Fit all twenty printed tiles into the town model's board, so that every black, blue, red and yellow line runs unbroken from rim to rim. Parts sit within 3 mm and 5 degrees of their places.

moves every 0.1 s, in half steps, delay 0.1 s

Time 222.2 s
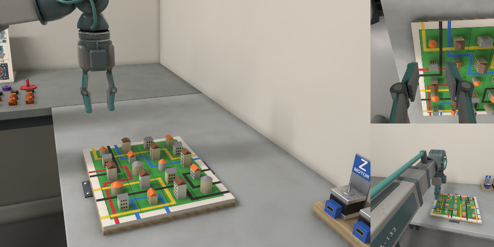C522 R452566434500600500593500537036e428513429

hold
hold
hold
hold
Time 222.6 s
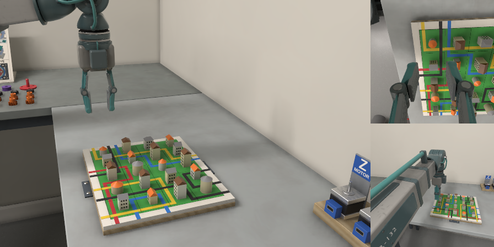C522 R452566434500600500593500537036e428513429

done
